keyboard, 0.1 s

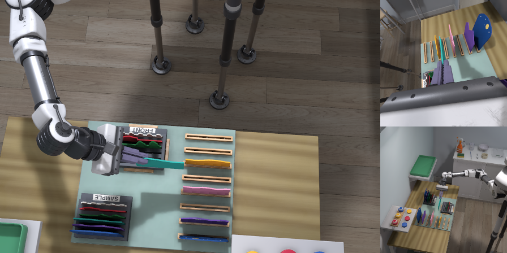R -120 1046 256, 76 65 -5, -7 -1 -100, 3. Base. Camera 1234, 0 95 31, 100 0 0

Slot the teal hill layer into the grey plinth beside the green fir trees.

> a13 f8 w12 x3
